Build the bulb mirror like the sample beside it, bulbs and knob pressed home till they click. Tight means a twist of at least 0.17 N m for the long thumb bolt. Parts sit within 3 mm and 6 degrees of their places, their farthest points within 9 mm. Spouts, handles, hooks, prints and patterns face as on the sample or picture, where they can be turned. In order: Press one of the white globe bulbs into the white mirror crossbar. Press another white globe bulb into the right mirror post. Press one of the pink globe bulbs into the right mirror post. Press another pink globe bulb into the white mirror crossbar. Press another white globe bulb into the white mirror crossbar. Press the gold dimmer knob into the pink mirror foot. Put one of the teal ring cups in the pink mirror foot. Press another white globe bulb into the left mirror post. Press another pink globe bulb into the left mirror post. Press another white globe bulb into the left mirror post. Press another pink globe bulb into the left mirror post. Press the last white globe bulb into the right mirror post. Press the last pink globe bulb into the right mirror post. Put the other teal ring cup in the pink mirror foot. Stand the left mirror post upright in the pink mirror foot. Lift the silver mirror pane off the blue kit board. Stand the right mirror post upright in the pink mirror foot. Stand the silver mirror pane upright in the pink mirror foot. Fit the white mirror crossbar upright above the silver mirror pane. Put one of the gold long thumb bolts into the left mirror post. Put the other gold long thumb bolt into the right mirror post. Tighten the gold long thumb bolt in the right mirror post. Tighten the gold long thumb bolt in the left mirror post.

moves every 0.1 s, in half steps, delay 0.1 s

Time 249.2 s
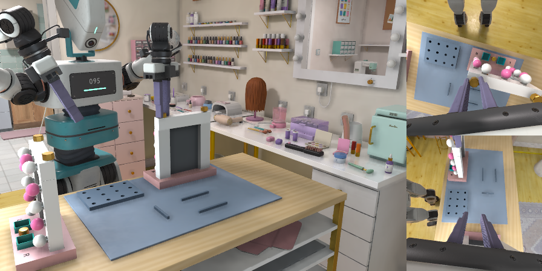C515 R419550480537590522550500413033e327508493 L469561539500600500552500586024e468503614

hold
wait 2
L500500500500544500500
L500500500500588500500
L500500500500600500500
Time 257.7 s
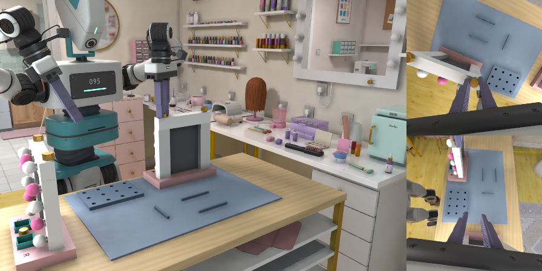C515 R419550480537590522550500413033e327509493 L469561539500600500459500409023e472514611

L500500500500506500500
L500502500500516500500
hold
L500502500500508500500
hold
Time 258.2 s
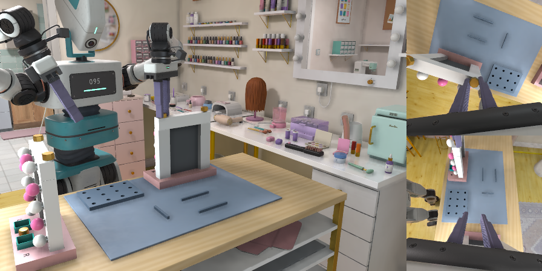C515 R419550480537590522550500413033e327509493 L469561539500600500454500411023e472514611

hold
L500502500500504500511
hold
hold
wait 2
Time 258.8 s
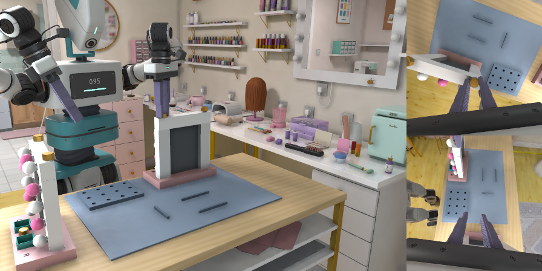C515 R419550480537590522550500413033e327509493 L469561539500600500453500412030e472514611

hold
hold
hold
L501472502500498500500
L502446504500492500500e480466498
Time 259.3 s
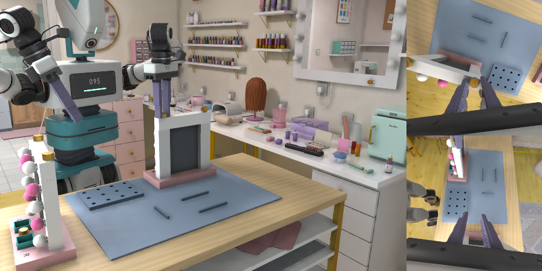C515 R419550480537590522550500413033e327509493 L469561539500600500452500412034e472513611

L506452504500470500500e479460502
L512472508500450500503e490474506
L515486511500442500500
L516492513500438500500
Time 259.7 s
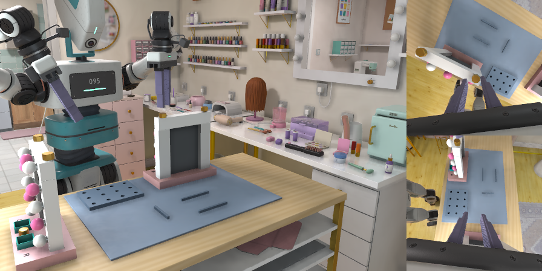C515 R419550480538590521550500413033e327509493 L470552540500600500472500404034e469507612

L515494511500438500500
L515494511500438500500
L515494511500438500500
L515494511500438500500
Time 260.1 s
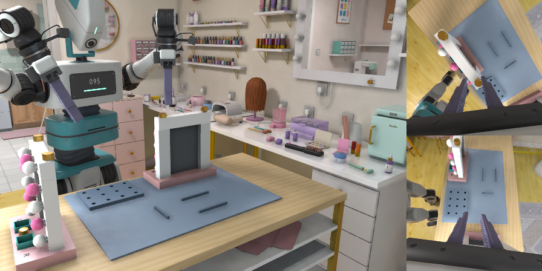C515 R419550480538590522550500413033e327509493 L474550543500600500526500403037e470505615

L515494511500438500500
L515494511500438500500
L516494513500438500500
L516492513500438500500
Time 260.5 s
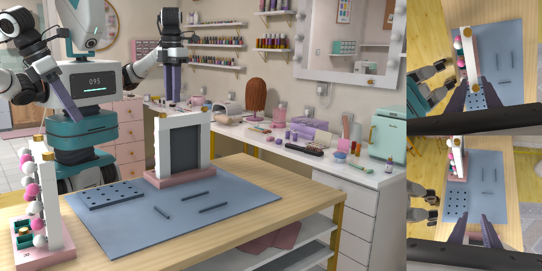C515 R419550480538590522550500413033e327509493 L478549545500600500568500426037e471504617

L515492511500438500500
L515494511500438500500e498486512
L515494511500438500500
L515494511500438500500
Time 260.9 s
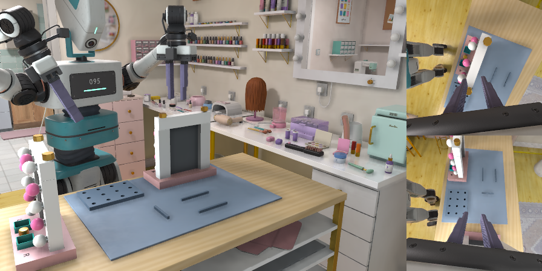C515 R419550480538590522550500413033e327508493 L481547548500600500594500466037e471502619

L515494511500438500500
L515494511500438500500
L515496511500438500500
L515498511499438498500
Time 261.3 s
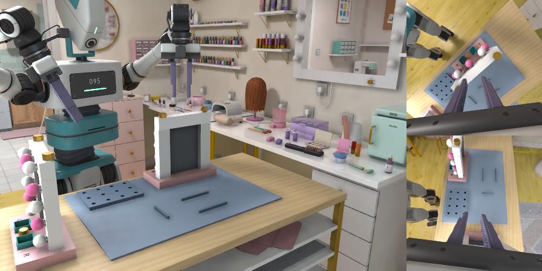C515 R419550480537590522550500413033e327509493 L484546550500600500600500508037e471501620

L515500511499438498500
L515502511500438500500
L515504511500438500500
L515506511500438500500
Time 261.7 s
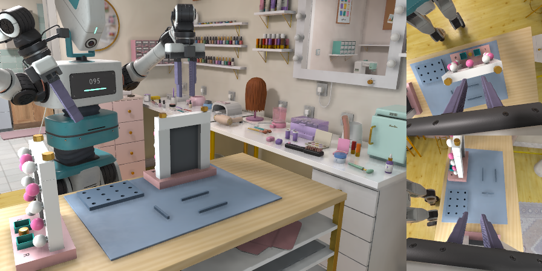C515 R419550480537590522550500413033e327509493 L488546552500600500584500554037e472500623

L514508512500438500500
L514508512500438500500
L515506511500438500500e499492509
L515506511500438500500e497492508
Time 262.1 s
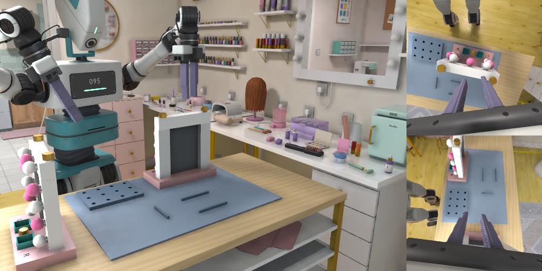C515 R419550480538590522550500413033e327509493 L491547555500600500550500587037e473499625

L515506511500438500500
L515508511500438500500
L515508511500438500500
L514506512500438500500
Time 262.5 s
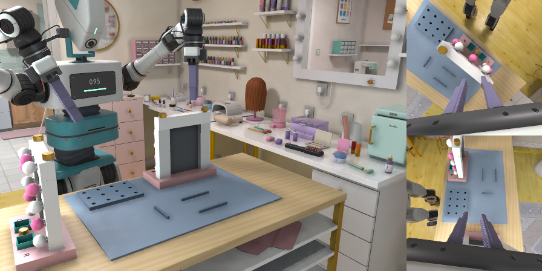C515 R419550480537590522550500413033e327509493 L495549558500600500498500600037e473498628

L515506511500438500500
L515506511500438500500
L515508511500438500500
L515508511500440500500
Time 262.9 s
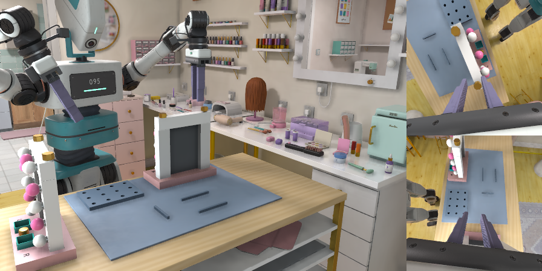C515 R419550480537590522550500413033e327509493 L499551560500600500451500587037e473498629

L515506511500440500500
L514506512500440500500
L513506510500446500500e496492506
L512504508500454500500
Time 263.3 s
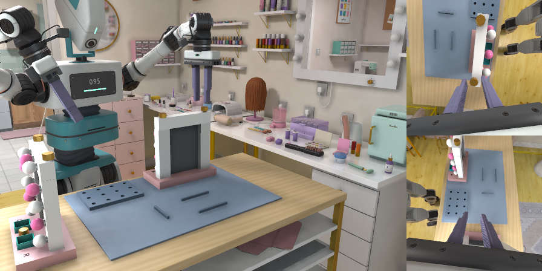C515 R419550480537590522550500413033e327509493 L502552562500600500421500561037e474497631

L509502505500464500500
L506502504500474500500
L503502503500486500500
hold
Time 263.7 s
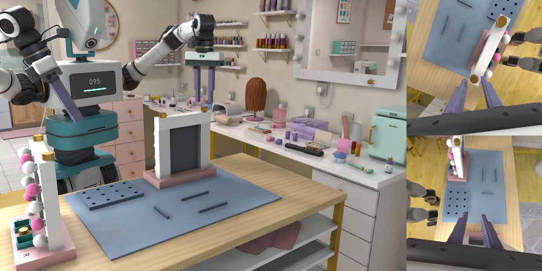C515 R419550480537590522550500413033e327509493 L504553563500600500406500535037e473496631

hold
L500520500500498500500
L501538502500496500500
L501538502
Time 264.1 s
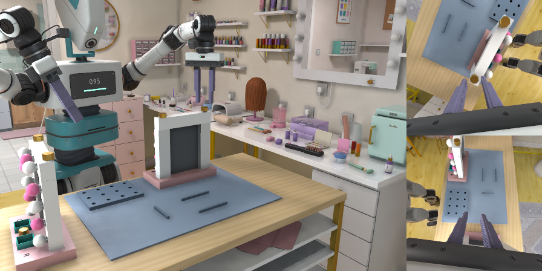C515 R419550480538590522550500413033e327509493 L504556564500600500405500532037e474497632

L498528501
L497516499
hold
hold
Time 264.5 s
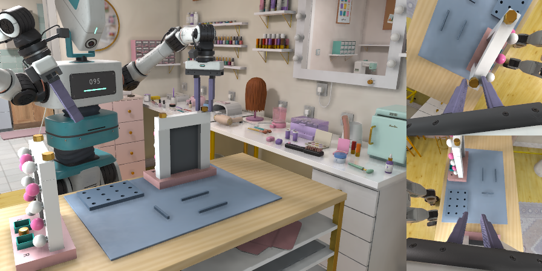C515 R419550480537590522550500413033e327509493 L504561564500600500405500532037e475498633

hold
L500500500500500500463
hold
hold
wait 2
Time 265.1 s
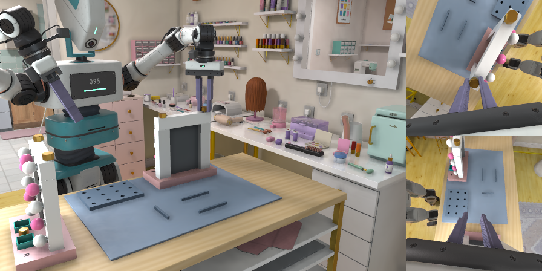C515 R419550480537590522550500413033e327509493 L504561564500600500405500532023e475498633

hold
L500498500500524500500
L500498500500568500500
L500498500500596500500
L500498500500604500500
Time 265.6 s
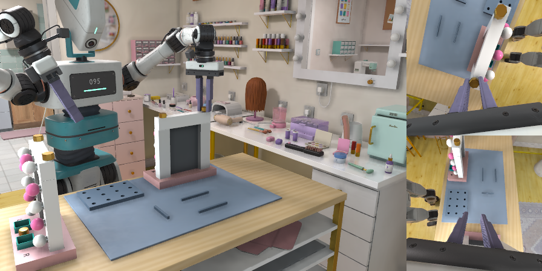C515 R419550480537590522550500413033e327509493 L504561564500600500416500554023e476499633

L500498500500606500500
L500498500500606500500
L500498500500604500500e503506503
L500498500500604500500
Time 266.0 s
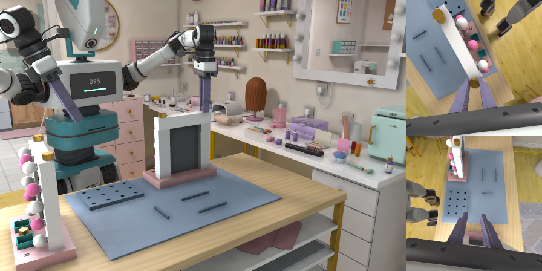C515 R419550480537590522550500413033e327509493 L504561564500600500481500598023e479503634

L498498501500606500500
L499498503500606500500
L499498503500606500500
L501498502500606500500
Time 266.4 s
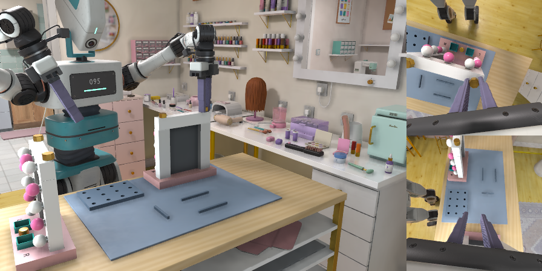C515 R419550480537590522550500413033e327509493 L504561564500600500558500581023e480505634

L501498502500606500500
L501498502500606500500
L501498502500604500500e502504504
L501498502500604500500
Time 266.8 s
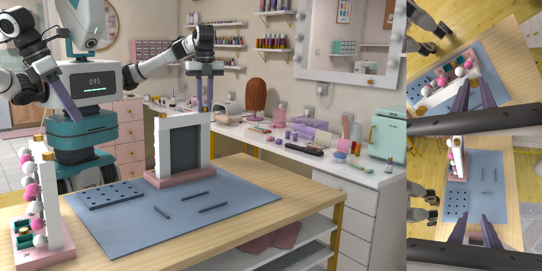C515 R419550480537590522550500413033e327509493 L504561563500600500599500513023e482508634

L501498502500606500500
L501498502500606500500
L501498502500606500500
L501498502500606500500
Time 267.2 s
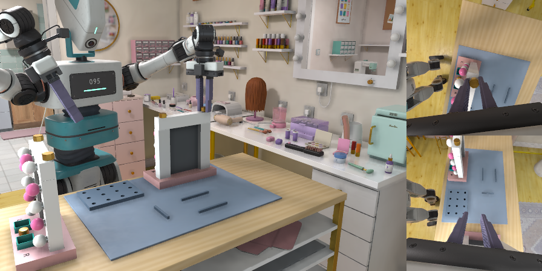C515 R419550480537590522550500413033e327509493 L504561563500600500578500437023e483510634

L501498502500606500500
L501498502500604500500
L501498502500604500500e501502502
L501498502500606500500
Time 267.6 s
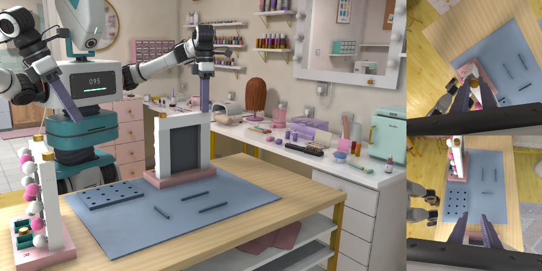C515 R419550480537590522550500413033e327509493 L504561564500600500508500400023e484513634

L501498502500606500500
L501498502500606500500
L501498502500582500511
L500498500500538500500
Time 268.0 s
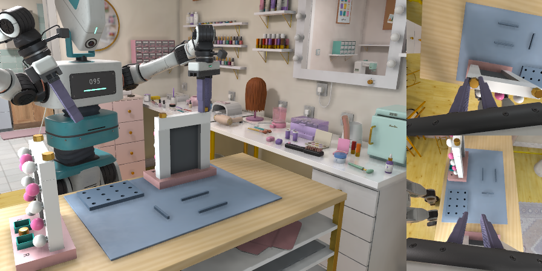C515 R419550480537590522550500413033e327509493 L504561564500600500433500426023e484514634

hold
hold
L500500500500476500500
L500500500500434500500
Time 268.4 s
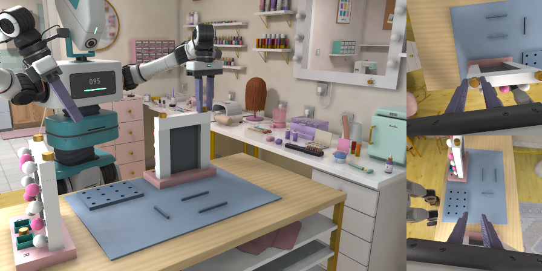C515 R419550480537590522550500413033e327509493 L504561564500600500423500436034e484514633

L500500500500408500500
L499500498500400500500e494488502
L499500498500398500500
L500500500498398501500
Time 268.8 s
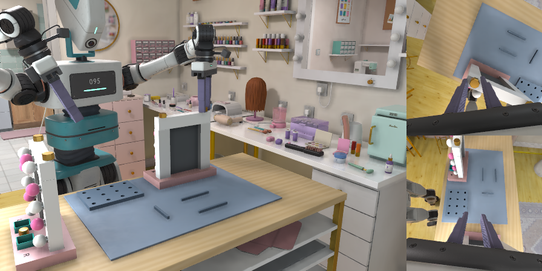C515 R419550480537590522550500413033e327509493 L504561564500600500481500402034e484512633

L500500500498398501500
L501500502500398500500
L500500500500398500500
L500500500500398500500e494486500
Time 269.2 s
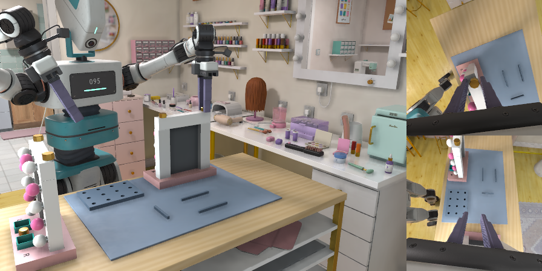C515 R419550480537590522550500413033e327509493 L504561564500600500557500417034e483511634

L500500500500398500500
L500500500498398501500
L500500500498398501500
L500500500500400500500
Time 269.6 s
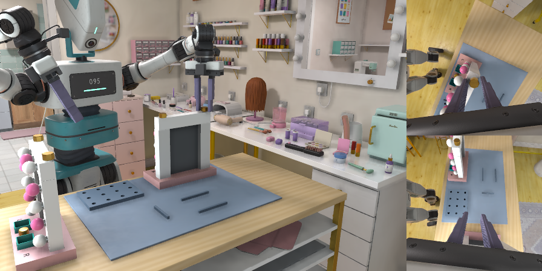C515 R419550480537590522550500413033e327509493 L504561564500600500598500482034e482509634

L500500500500400500500
L500500500500398500500e492484501
L500498500500398500500
L500498500500398500500
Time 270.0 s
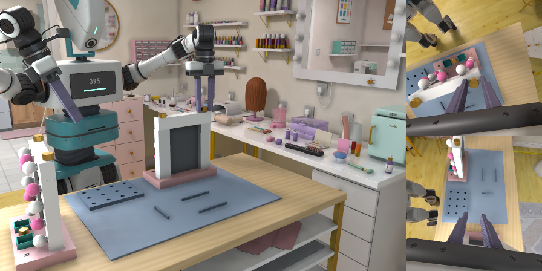C515 R419550480537590522550500413033e327509493 L504561564500600500588500548034e481507634

L500500500500398500500
L500502500500398500500
L500500500500398500500
L500498500500398500500e488484498
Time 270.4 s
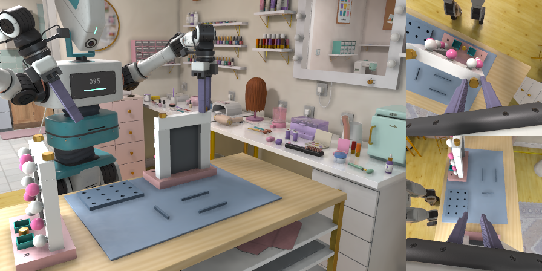C515 R419550480537590522550500413033e327509493 L504561564500600500518500598034e479504634

L500500500500398500500
L500500500500400500500
L500500500500400500500
L500500500500398500500
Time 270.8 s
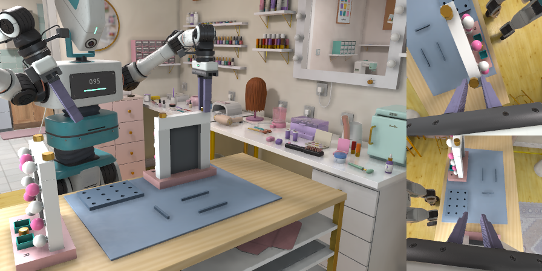C515 R419550480537590522550500413033e327509493 L504561564500600500452500588034e478501634

L500498500500398500500
L500500500500398500500e487482495
L500500500500422500500
L498500501500464500500
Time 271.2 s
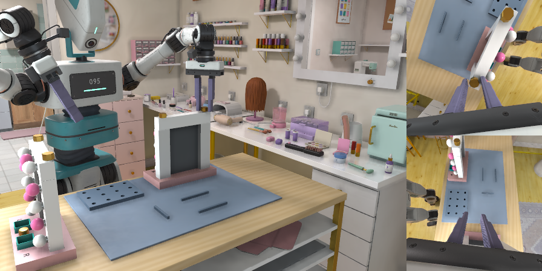C515 R419550480537590522550500413033e327509493 L504561564500600500404500528034e475498633

L500500500
hold
L500500500500500500466
hold
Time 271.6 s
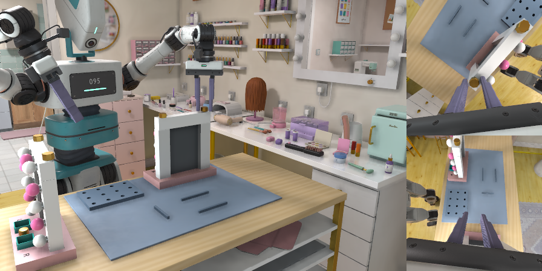C515 R419550480537590522550500413033e327508493 L504561564500600500401500512034e475497633

hold
hold
hold
hold
hold
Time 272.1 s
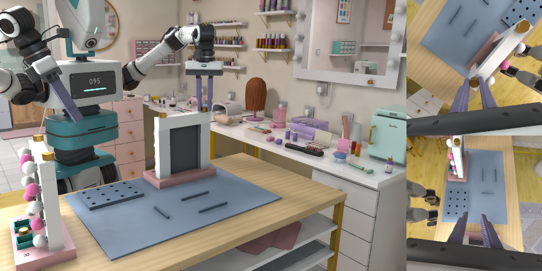C515 R419550480537590522550500413033e327509493 L504561564500600500401500512023e475497633

hold
L500500500500544500500
L500500500500588500500
L500500500500602500500
L500500500500602500500
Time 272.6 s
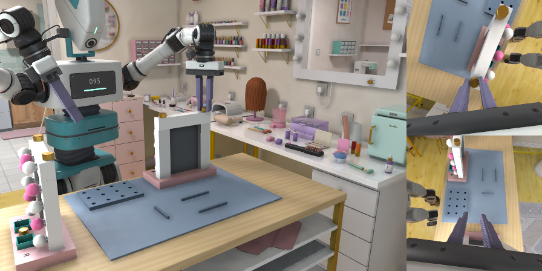C515 R419550480537590522550500413033e327509493 L504561564500600500420500560023e477500634

L500500500500602500500
L500500500500602500500
L498500501500600500500
L498500501500600500500e505508502
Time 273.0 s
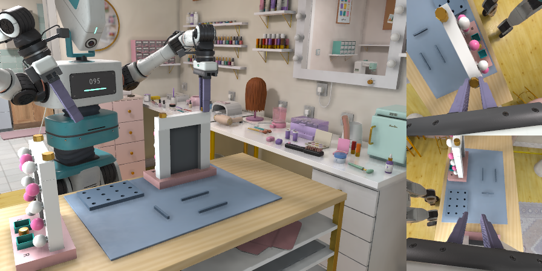C515 R419550480537590522550500413033e327509493 L504561564500600500477500597023e479502634

L498500501500602500500
L498500501500602500500
L498500501500602500500
L499500503500602500500
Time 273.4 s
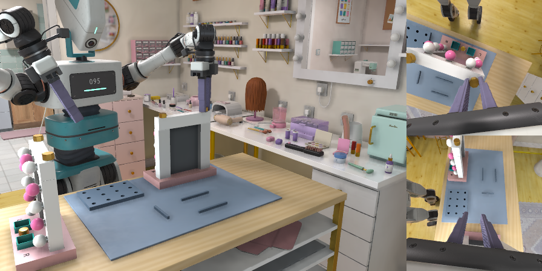C515 R419550480537590522550500413033e327509493 L504561563500600500560500580023e481506634

L499500503500602500500
L499500503500602500500e503506503
L499500503500602500500
L499500503500602500500
